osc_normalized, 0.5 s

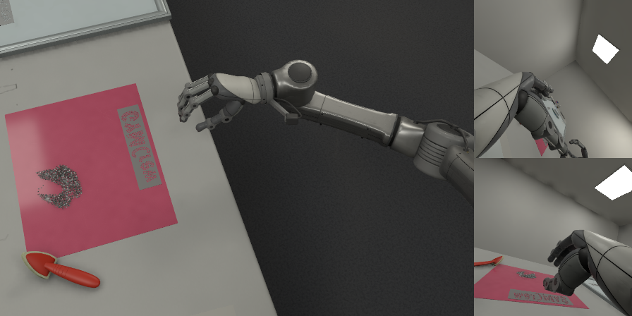R 716 -325 861, 50 64 -58, 62 21 76, 34, tips 15 26 134, 25 76 135, 6 76 135, -11 77 131. L 524 173 962, 27 -95 16, -95 -29 -10, 104, tips 9 10 133, 25 -112 135, 7 -113 135, -11 -113 131. Camera 363 243 1871, 20 -45 -87, -89 -45 3

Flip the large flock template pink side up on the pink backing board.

[0.535, 0.248, -0.218, -0.376, 0.019, 0.188, 0.35, 0.000, 0.000, 0.000, 0.000, 0.000, 0.000, 0.000, 0.000, 0.000, 0.000, 0.000, 0.000, 0.000, 0.000, 0.000, 0.000, 0.000, 0.000, -1.00, 0.000, 0.000, 0.000, 0.000, 0.000, 0.000, 0.000, 0.000, 0.000, 0.000, 0.000, 0.000]
